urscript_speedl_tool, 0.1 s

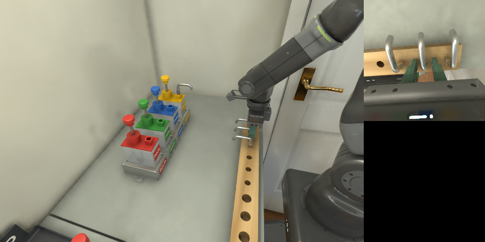R 220 471 516, 0 100 0, 31 0 95, 30. Base. Camera 516, -4 61 79, 100 7 0

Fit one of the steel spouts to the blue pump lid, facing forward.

speedl(in_tool([0.000, 0.000, 0.000, 0.00, 0.00, 0.00]), a=5)
rq_move(255)
set_base([0.000, 0.000, 0.00])
